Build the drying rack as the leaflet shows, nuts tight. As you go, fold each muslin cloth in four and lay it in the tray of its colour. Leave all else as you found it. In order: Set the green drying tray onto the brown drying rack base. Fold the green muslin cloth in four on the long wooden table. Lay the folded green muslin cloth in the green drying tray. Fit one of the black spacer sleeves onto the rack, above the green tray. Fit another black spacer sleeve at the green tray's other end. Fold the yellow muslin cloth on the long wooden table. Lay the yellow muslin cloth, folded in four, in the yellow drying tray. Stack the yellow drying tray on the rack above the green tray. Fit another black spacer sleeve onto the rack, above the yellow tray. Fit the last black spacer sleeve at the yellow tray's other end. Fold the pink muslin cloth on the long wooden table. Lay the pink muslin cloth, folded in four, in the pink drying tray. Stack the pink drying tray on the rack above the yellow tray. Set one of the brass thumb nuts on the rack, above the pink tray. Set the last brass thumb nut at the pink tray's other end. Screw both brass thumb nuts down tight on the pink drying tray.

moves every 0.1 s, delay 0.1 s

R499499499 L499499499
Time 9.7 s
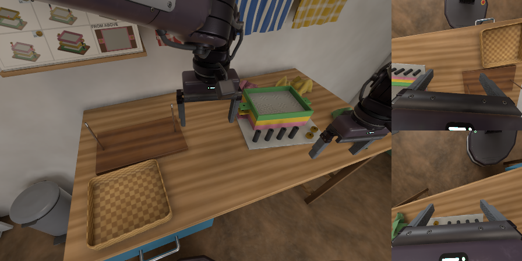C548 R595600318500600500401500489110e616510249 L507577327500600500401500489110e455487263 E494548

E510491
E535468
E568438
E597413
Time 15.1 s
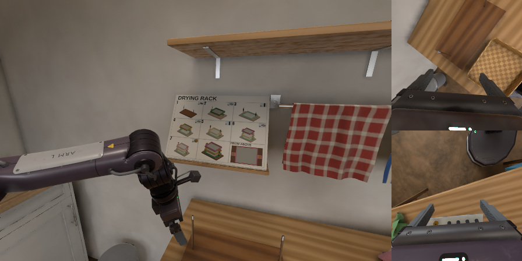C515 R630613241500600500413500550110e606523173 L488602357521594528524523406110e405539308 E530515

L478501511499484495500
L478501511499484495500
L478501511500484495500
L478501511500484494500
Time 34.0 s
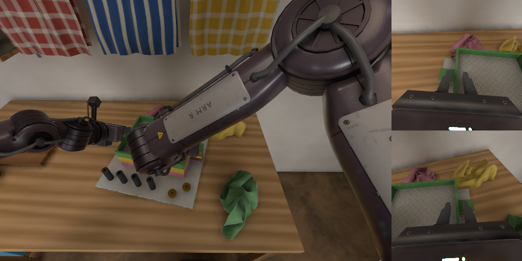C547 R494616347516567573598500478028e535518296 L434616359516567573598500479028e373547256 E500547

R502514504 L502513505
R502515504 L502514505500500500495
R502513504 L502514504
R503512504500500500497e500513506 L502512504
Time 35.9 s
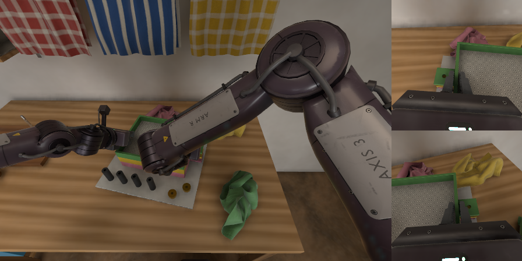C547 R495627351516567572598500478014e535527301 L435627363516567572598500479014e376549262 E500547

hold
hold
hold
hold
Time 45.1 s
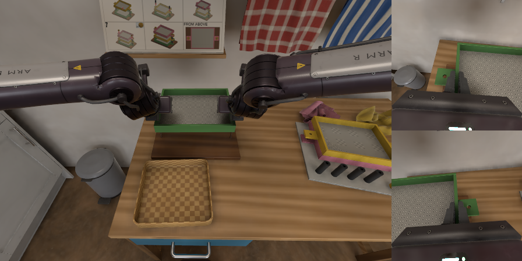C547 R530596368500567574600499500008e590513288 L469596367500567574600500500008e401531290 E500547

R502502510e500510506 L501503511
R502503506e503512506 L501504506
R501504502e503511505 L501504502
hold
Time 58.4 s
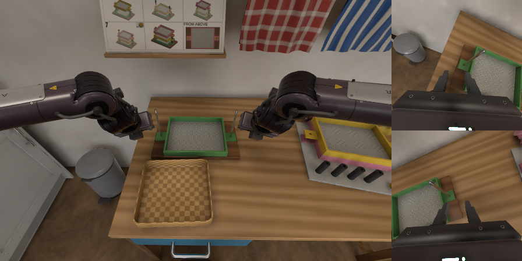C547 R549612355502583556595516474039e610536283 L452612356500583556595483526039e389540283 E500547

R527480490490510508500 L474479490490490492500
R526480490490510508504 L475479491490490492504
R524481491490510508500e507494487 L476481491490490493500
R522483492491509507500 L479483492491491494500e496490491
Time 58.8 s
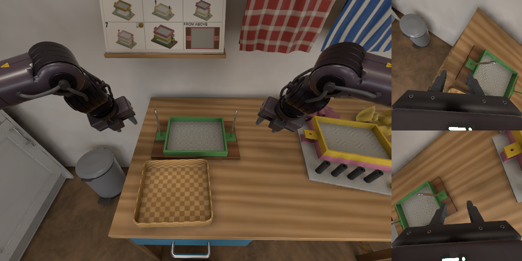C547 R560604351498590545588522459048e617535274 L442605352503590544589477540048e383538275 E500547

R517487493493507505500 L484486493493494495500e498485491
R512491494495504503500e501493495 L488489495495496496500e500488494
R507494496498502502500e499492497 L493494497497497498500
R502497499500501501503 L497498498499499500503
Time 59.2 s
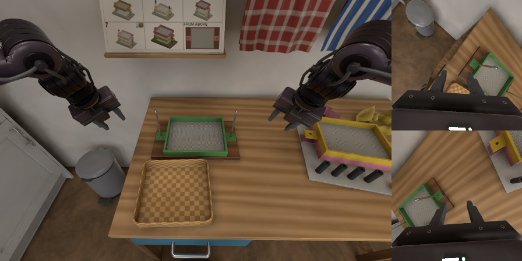C547 R568598349494594534581524447048e620533269 L434598349507594534581475553048e381534270 E500547

L500500499
hold
hold
hold
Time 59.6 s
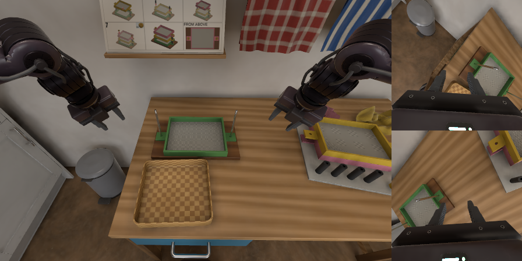C547 R568598349494594534581525446051e620532269 L434598349506594533581476553051e382533270 E500547

hold
B500499500
B500495500
B500491500
B499486500
R502500498500500500500 B499481500
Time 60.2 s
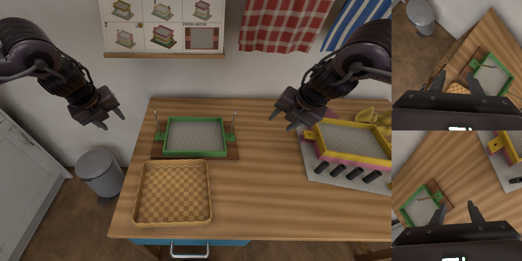C547 R568598349494594534581525446051e621532269 L434598349506594533581476553051e382533270 E500547

R502499498 B499476500
B499472500
B498467499
R501500499 B498463499
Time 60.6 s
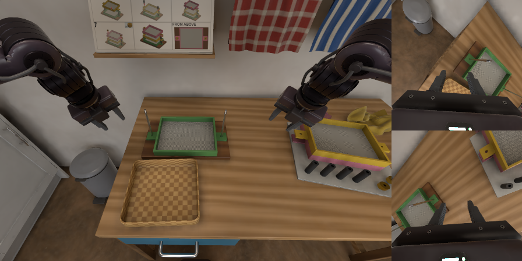C547 R568598348494594534581524446051e620532269 L434598349506594533581476553051e382533270 E500547

B498459500
B498456500
B498452500
B497449500
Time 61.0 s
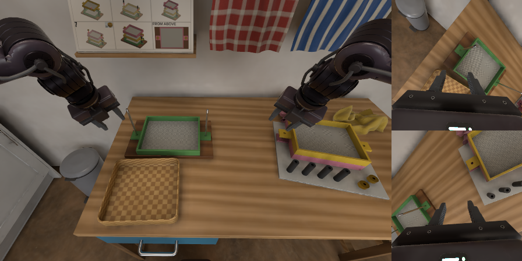C547 R568598348494594534581524446051e620532269 L434598349506594533581476553051e382533270 E500547

B497445500
B497442499
B497440499
B497438500
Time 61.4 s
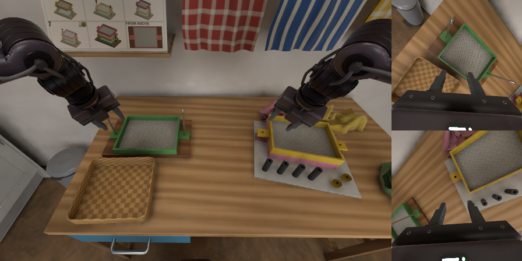C547 R568598348494594534581524446051e624532268 L434598349506594533581476553051e385533270 E500547

B497436500
B497434500
B497433499
B497432499
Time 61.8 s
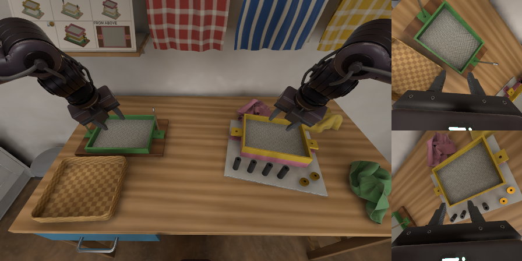C547 R568598348494594534581524446051e624532268 L434598349506594533581476553051e386533270 E500547

B497430500
B496430500
B496431500
B497431499
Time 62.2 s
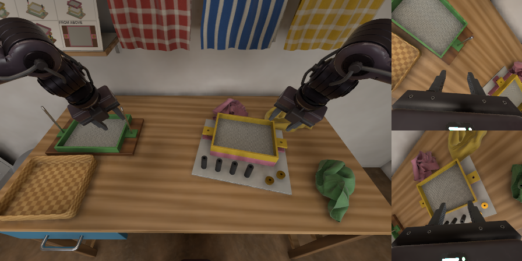C547 R568598348494594534581525446051e620532269 L434598349506594533581476553051e381533270 E500547

B497431500
B497432500
B497434500
B497435499
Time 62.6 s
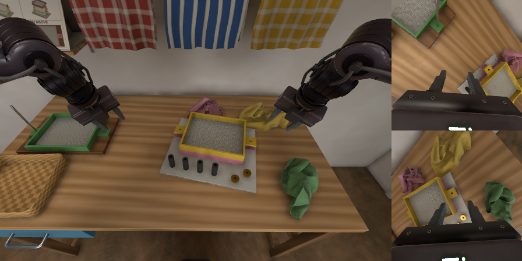C547 R568598348494594534581525446051e623532268 L434598349506594533581476553051e385533270 E500547

B497437499
B497439500
B497442500
B497445500
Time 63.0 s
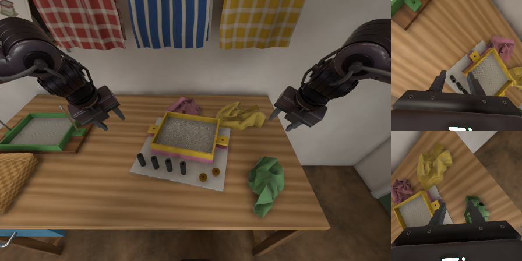C547 R568598348494594534581525446051e619532269 L434598349506594533581476553051e381533270 E500547

B497448499
B497451500
B498454500
B498458500
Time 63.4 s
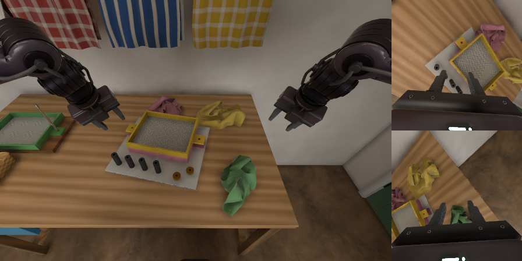C547 R568598348494594534581525446051e619532269 L433598349506594533582476553051e381533270 E500547

B498462499
B498467500
B499471500
B499476500
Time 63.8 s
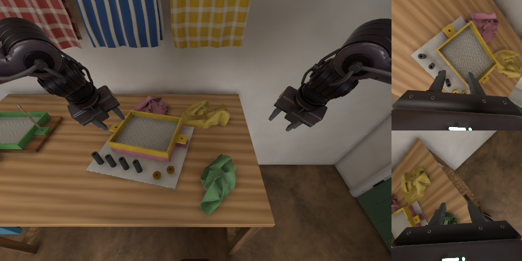C547 R568598348494594534581525446051e619532269 L433598349506594533582476553051e381533270 E500547

B499480500
B499485500
B500489500
B500494500
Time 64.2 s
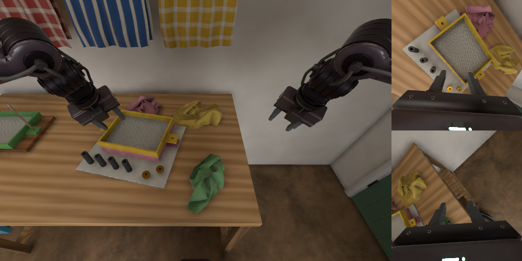C547 R568598348494594534581525446051e619532269 L433598349506594533582476553051e381533270 E500547

hold
hold
R494501496500498502500 L504501494499497499500e503496503
R491503494500496504497 L511503488498494499497e506489504
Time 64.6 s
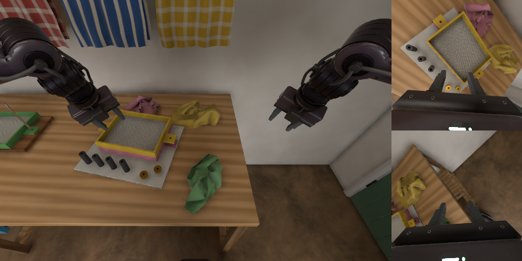C547 R568598348494594534581525446051e620532269 L434598349506594533581476553051e381533270 E500547

R488506492500493506500 L517505483497490499500e508486505
R485508490500491509500 L521506480497488498500e510488508
R481510488500490510500 L525508476496486498500e513485510
R479510487500489511493 L526509474495484498500e514485512
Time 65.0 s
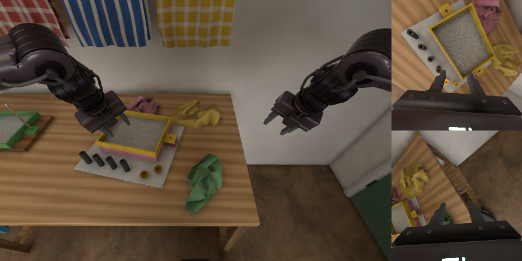C547 R562601345483593533583532454050e622535266 L440601343504595530573477564051e384529272 E500547

R478510486500489511500 L527509473495484497500e516488514
R478510486500489511500 L528509474495484497500e518486514
R478510486500489511500 L527509474495484497500e519488514
R478510487500489511496 L527509473495484497497
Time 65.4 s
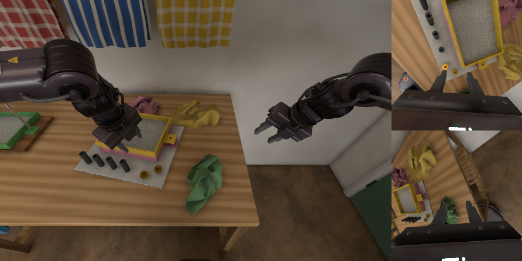C547 R553606340463588528583545468043e625540262 L452605332501597524554479581048e391522277 E500547

R477510487499489511500 L528510473495485497500
R476512487499490511497 L529513473494485498500
R475515489500491510500 L531515474495486498500
R475517490500491510500 L533517474495487498500
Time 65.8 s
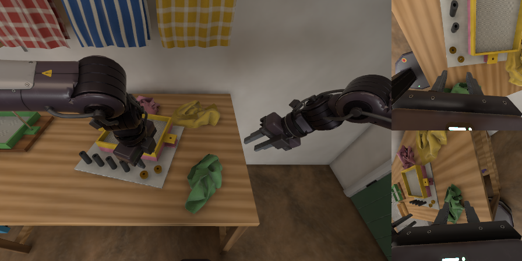C547 R543611335445581520579559481036e626544261 L465610321499599516533485593045e399521285 E500547

R475517491500492510500 L533518474495488499500e531504523
R475516491501492510495 L532518474495488499497e532504521
R474516491501492510500 L533517474495488498497
R475516491500492510500 L532517475495488498500
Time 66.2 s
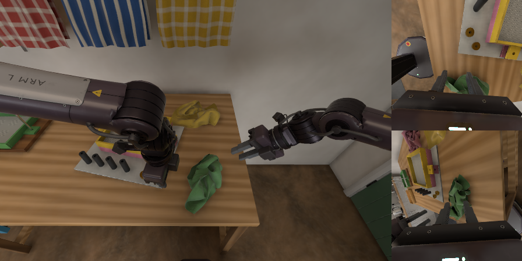C547 R533618331433573513572568489031e625548264 L478617311498600510517491598045e412522294 E500547

R476515491500493509500 L530516476496488499500
R479514492500494508497 L527514478496490499500
R483510493500495507500e494505514 L521511482497492499500
R488507495500496505500 L515508487498494499500
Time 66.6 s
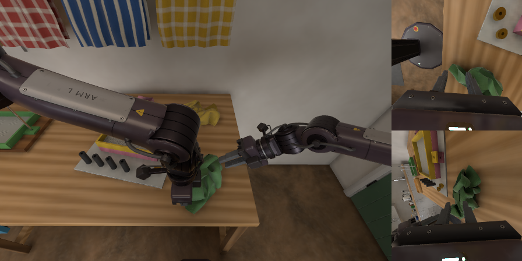C547 R522626327421561503561579498028e622552270 L493625299499600502497498600042e426528302 E500547

R493503497 L507504493499497499500
R497501498
L499499499
hold
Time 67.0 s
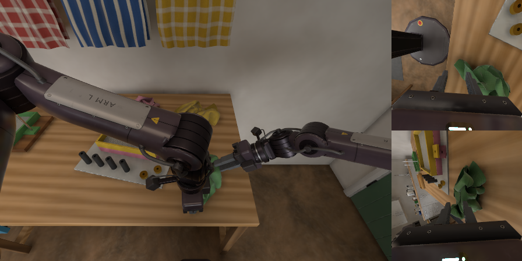C547 R518628326418557500557582500028e620553272 L497627296500600500491500600042e430530303 E500547

hold
hold
L499500499
L498500499
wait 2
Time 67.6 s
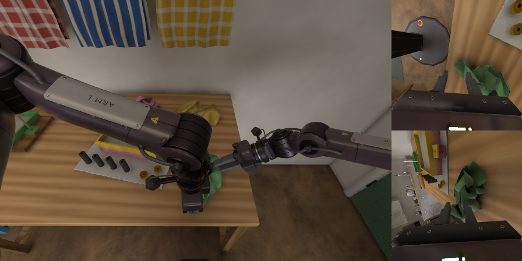C547 R519628326418558500558582500028e620553272 L497627296500600500491500600042e430530303 E500547

hold
L500504499500501500497
L501509499500502500494
L502514499500503500500
L502517499500504500494
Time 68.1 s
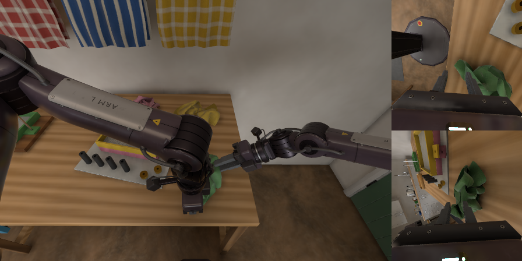C547 R519628326418558500558582500028e620553272 L498629296500600500493500600037e430531304 E500547

L502519498500504500500
L501520498500504500500e509508503
L501518498
L500516498
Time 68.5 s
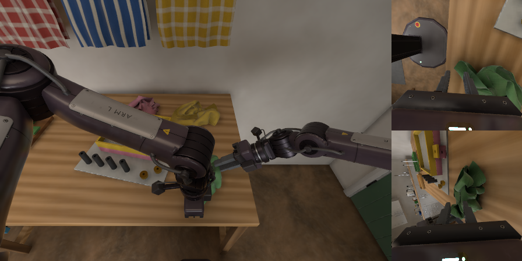C547 R519628326418558500558582500028e620553272 L499638296500600499499501600031e434535306 E500547

L499514499
L499513499
L499511499
L499509499
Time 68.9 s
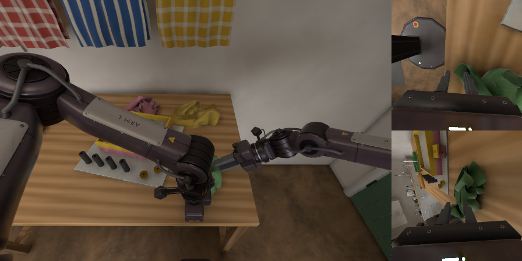C547 R519628326418558500558582500028e620553272 L499644296499600499499501600031e436539307 E500547

L499506499
L499503500
L499502499
hold
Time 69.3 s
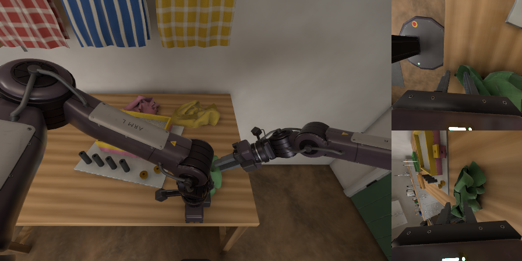C547 R519628326418558500558582500028e620553272 L499648296500600499499501600031e436541307 E500547

L499501499
hold
hold
L499501499500500500495
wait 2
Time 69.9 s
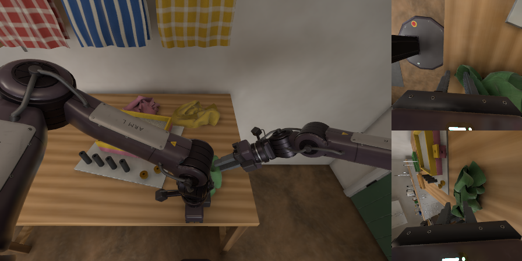C547 R519628326418558500558582500028e620553272 L499648296500600500499500600031e436542307 E500547

hold
L499501498500500500495
hold
hold
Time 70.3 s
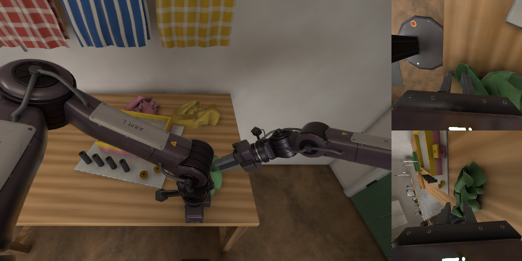C547 R519628326418558500558582500028e620553272 L499648296500600500499500600021e436542307 E500547

L499501498499500500495
hold
hold
L499501498500500500495
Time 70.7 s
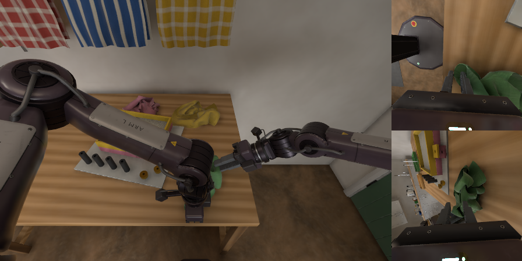C547 R519628326418558500558582500028e620553272 L499648296500600500499500600016e436542307 E500547

hold
hold
L499501498499500500494
L499501498499500500494
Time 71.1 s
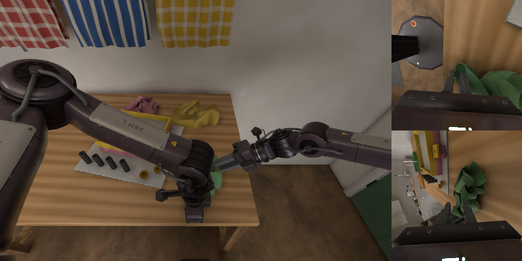C547 R519628326418558500558582500028e620553272 L499648296500600500499500600006e436542307 E500547

hold
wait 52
L498497498
L498493499
L498488500500500500495
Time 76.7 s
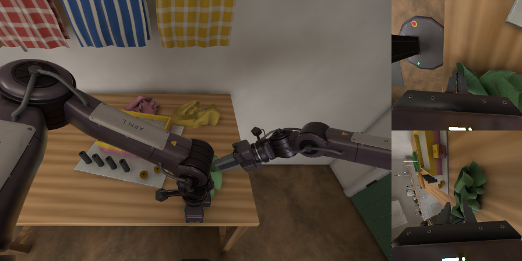C547 R518628326418558500558582500028e620553272 L499647296500600499499501600002e436541307 E500547

L498484500
L498483500
L498484500
L498486500
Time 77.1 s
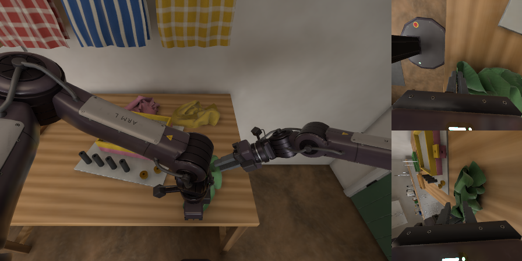C547 R519628326418558500558582500028e620553272 L498641296500600499499501600002e434538306 E500547

L499490500
L500494500
L499498499
hold
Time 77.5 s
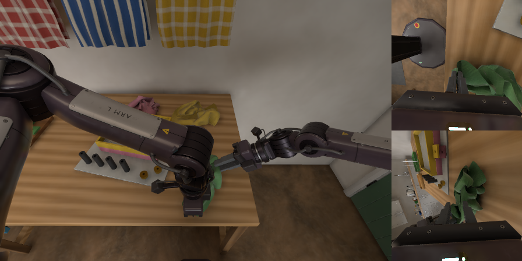C547 R519628326418558500558582500028e620553272 L498637297500600499499501600002e433536305 E500547

hold
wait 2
R502498499501500501500 L499494502501500499500e498493498
R505496499501500502500 L499487505502500497500
R509495499500500502500 L499481508502500496500
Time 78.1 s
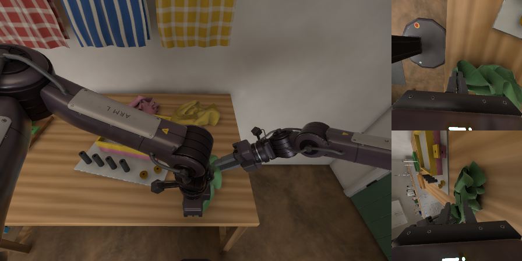C547 R519627326418557501557582500028e621553272 L498636297500600500499500600002e433534305 E500547

R511494500500500502503 L499476511502500496500
R513493501500500503500 L499472513503500496500
R515493500500500504505 L499470513503500495500
R515493499500499504500 L499469514503500495500
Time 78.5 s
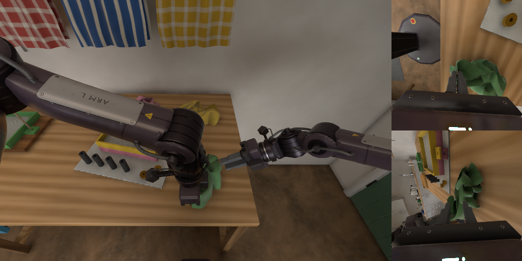C547 R523626327416554501554584501028e623553268 L498628301505600503499497600002e426529302 E500547

R515492499500499503500 L498469514503500495500
R515492500500500503500 L498470514503500495500e483488489
R514493500500500503500 L498470514503500494500e483488488
R512494500500500503500 L497469515504500494500
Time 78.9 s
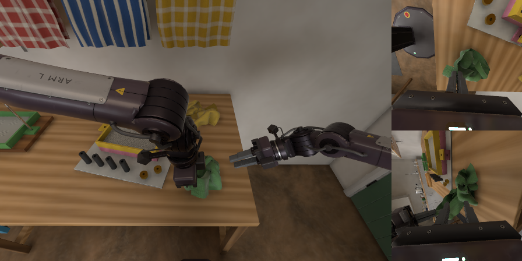C547 R531622327413549500549587501033e625553263 L498613308514599508499492600002e417524297 E500547

R510495500500500502504 L496469516505500493500
R507497499500500502500 L496470516505500491500
R506497499 L495470516505500491500
R506498499500500501500 L494470516505500491500
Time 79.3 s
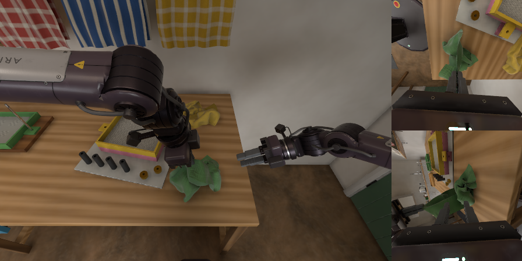C547 R536621327411546500546589501033e626553260 L497600316525596514498486599002e407521291 E500547

R506498499 L495470516506500491500
R506498499500500501500 L495470516506500491500e480501484
R506498499500500502500 L495470516505500490500e481502484
R505498499 L494472515505500491500
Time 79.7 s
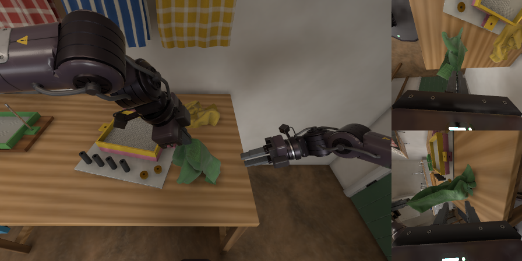C547 R539620327410544500544590500037e627553258 L495588322536591521496479598002e398522284 E500547

R504498499500500501503 L494475514505500492500
R503498499 L496480511504500494500
R503498499 L497485508503500496500
L498492503501500498500
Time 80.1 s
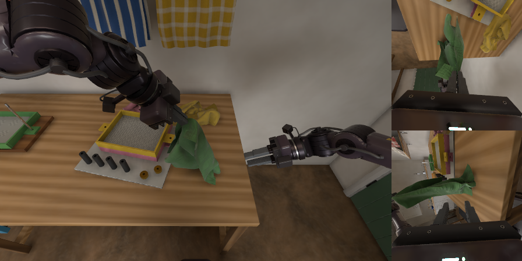C547 R542619327409542500542591500037e628553258 L493576330548583528492473596002e392524279 E500547

L499497500
hold
hold
hold
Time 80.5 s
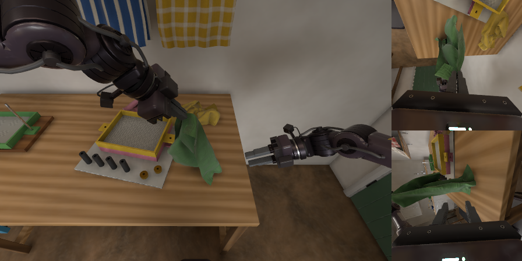C547 R542619327409542500542591500040e628553257 L493574331549582528492472596002e391524278 E500547

hold
hold
hold
L499500498
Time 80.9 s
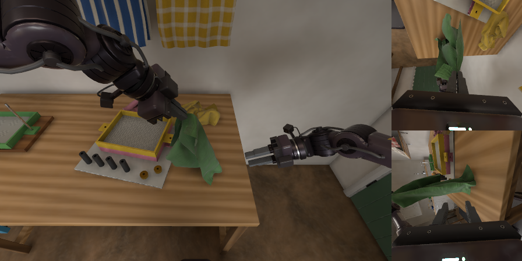C547 R542619327409542500542591500040e628553257 L493574331549582528492472596002e391524278 E500547

hold
hold
hold
hold
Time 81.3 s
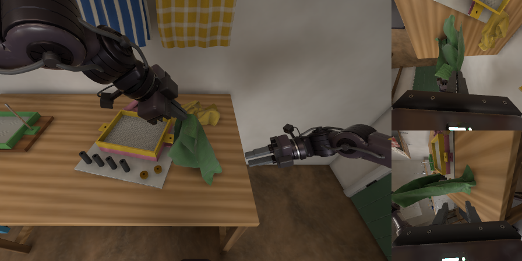C547 R542619327409542500542591500040e628553257 L493574331549582528492472596002e391524278 E500547

hold
hold
hold
hold
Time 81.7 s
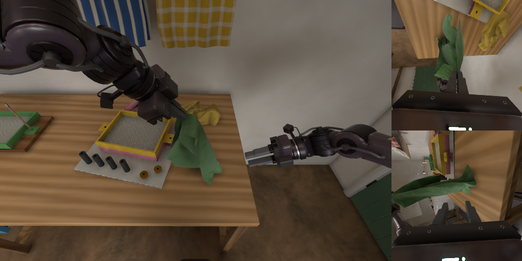C547 R542619327409542500542591500040e628553257 L493574331549582528492472596002e391524278 E500547

hold
hold
hold
hold
